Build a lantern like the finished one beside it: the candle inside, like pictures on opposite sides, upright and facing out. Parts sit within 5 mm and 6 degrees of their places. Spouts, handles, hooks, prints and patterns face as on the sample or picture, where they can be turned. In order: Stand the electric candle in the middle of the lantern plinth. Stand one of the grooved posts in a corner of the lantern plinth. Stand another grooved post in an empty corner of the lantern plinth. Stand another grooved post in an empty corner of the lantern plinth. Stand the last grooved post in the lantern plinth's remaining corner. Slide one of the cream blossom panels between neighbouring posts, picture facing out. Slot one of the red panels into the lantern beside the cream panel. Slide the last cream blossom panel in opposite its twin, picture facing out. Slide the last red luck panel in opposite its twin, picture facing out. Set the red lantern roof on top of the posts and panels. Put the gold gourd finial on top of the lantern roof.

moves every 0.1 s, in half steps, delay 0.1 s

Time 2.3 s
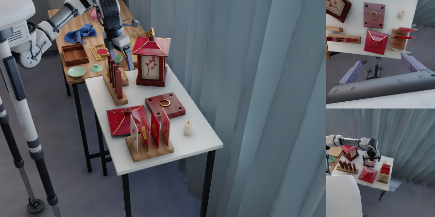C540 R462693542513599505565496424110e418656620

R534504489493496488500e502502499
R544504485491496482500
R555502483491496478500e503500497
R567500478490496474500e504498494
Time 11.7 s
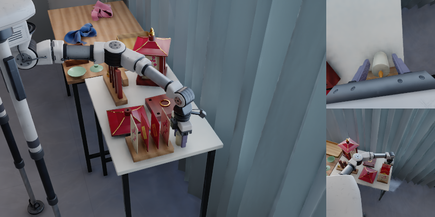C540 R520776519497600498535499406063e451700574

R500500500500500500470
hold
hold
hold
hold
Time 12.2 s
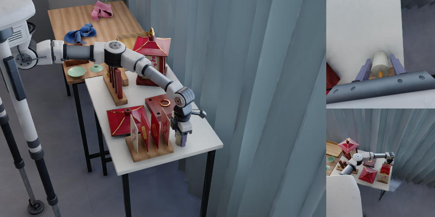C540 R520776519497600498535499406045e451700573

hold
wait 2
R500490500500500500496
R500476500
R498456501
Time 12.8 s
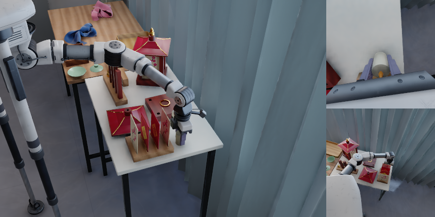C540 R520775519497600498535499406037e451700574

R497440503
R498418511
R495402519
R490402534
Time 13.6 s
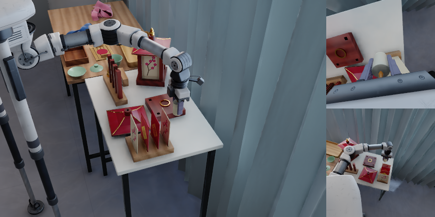C540 R516743534498600498535499406036e447683588

R473510603
R473526601
R474532598
R474534598502500499500
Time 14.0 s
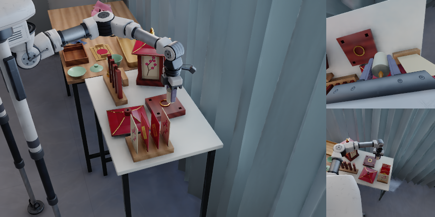C540 R509746555498600498535499406036e438682607

R475536596
R479536577
R485536555501500502500
R494532528
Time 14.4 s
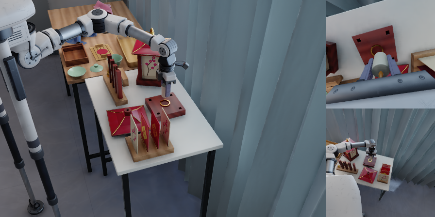C540 R504754574498600499535499406036e428685620

R499526509
R500516500
hold
hold
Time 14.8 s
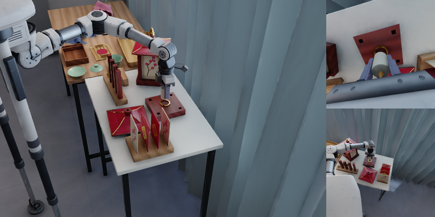C540 R504758576497600499535500406036e427688621

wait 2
R502514499
R504530499498500501500
R502536499
R500534500
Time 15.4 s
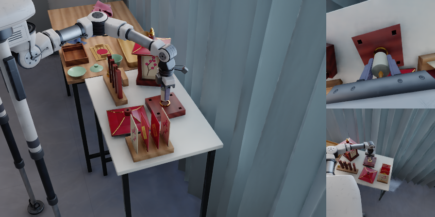C540 R504762576497600499535500406036e428690621

R500528500
R502520499
R500512500
hold
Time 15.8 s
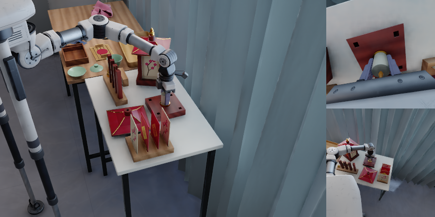C540 R504768576497600498535499406036e428693620

R498504501500500500500
hold
R500500500
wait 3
R500500500500500500527
hold
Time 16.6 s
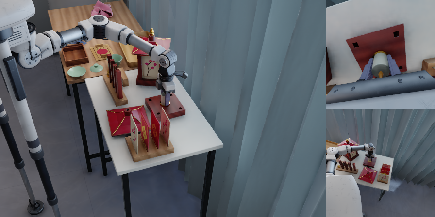C540 R504768576497600498535499406036e428693620

hold
hold
hold
hold
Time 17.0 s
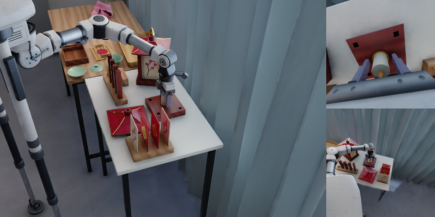C540 R504768576497600498535499406063e428693620

hold
R500492500
R500482500
R498460501
R498440501
R500430500
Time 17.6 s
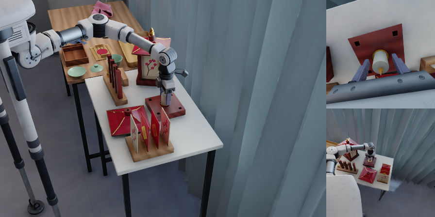C540 R504763576497600498535499406063e428691621

R498428501500500500469
R476434516500500496500
R448444537503502490500
R431454555506502487500
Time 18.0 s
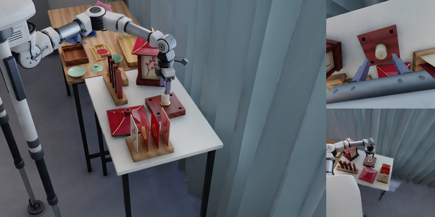C540 R502748577499600499535499406063e424682623

R424464558506502487500
R422468558506502487500
R420470559506502487500
R420470559505502485500
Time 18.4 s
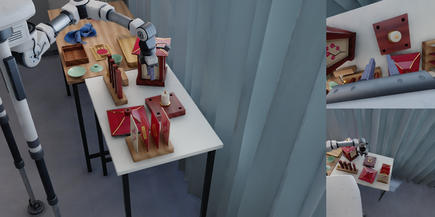C540 R486739589510599503533499406032e404675637

R420472559503502486500e383494541
R421474561506502487500
R421474561506502487500
R420472559505502485500
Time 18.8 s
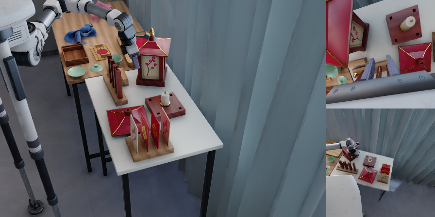C540 R468733602521598506532499405032e379672645

R420474559503500486500
R420478559503500486500
R421480561505502485500
R430488553506502487500
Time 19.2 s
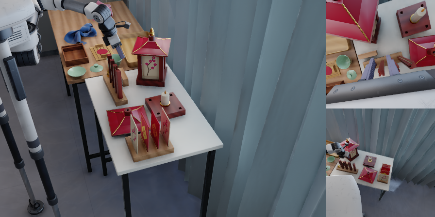C540 R451727615533594509531499405032e349673646

R445498541503502492500
R470512522500500496500
R490522508
R498518501
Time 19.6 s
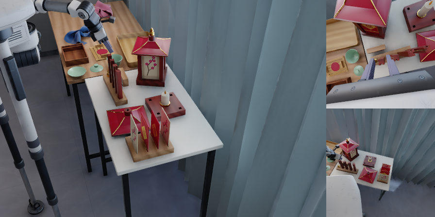C540 R439726624540591511530499404032e329678642

hold
R500502500
hold
hold
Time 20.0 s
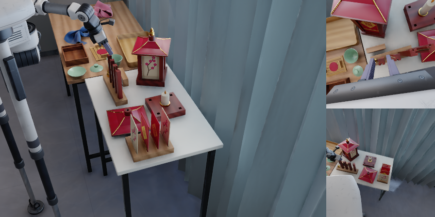C540 R439728624540591511530499405032e328680642

hold
R503512501502502499500
R505526502502504499500
R503542501
R501550502
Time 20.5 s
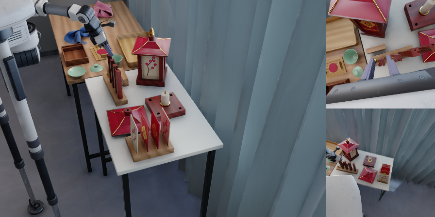C540 R439731624540591511528499404032e329681642

R501544502
R500532500
R500518500
hold
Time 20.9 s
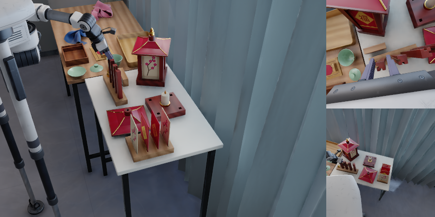C540 R439741624540591511528499404032e329686643

hold
R500498500500500500468
hold
hold
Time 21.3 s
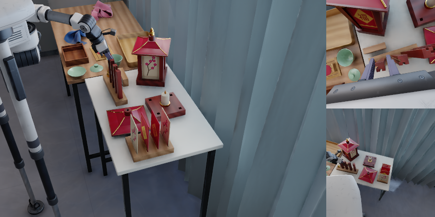C540 R439741624540591511528499404030e329686643

hold
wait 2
R500494500
R500484500
R499470498
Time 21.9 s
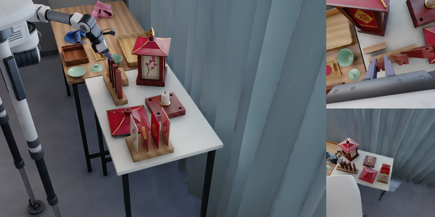C540 R439741624540591511528499404019e329686643

R499456498
R500434500
R500416500
R500406500
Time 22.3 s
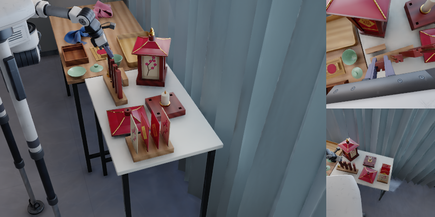C540 R439731624540591511528499404019e329681642

R502398499
R502394499
R501396497
R508398493
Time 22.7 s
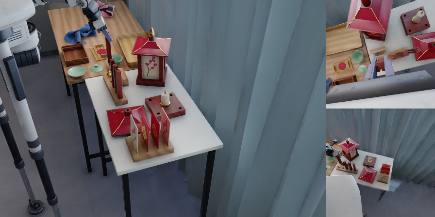C540 R439709624540591511528500404019e330670640

R520404486e537452496
R544424470e563450501
R569448456500498500500e592462509
R583472448e610480513
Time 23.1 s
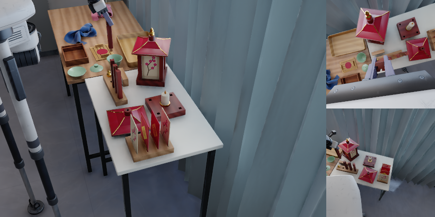C540 R444689621540591511528499404019e338659640

R588492444502498499500e617496513
R587500442501496497500e618500506
R587500442e620508500
R587500442499498498500e619508490
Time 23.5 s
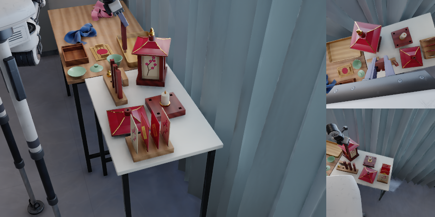C540 R463685609540591513530500405019e363657642

R589502442500498500500e609496477
R587500442500496500500e601488467
R587496442e604508468
R588498444499498498500e603512462
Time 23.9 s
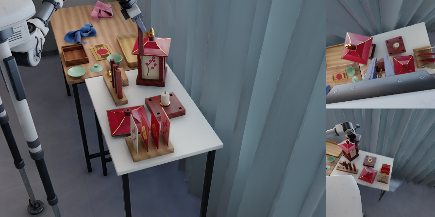C540 R482685596539591513533500405019e388656638

R590502444499496498500e593500451
R589500442e585490443
R587498442501498497500e579492439
R587502442499498498500
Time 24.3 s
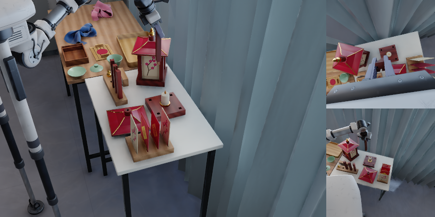C540 R502686584539591514535500406019e409657627

R584512446499498498500
R574536454499498498500
R559564464
R535588480499498498500
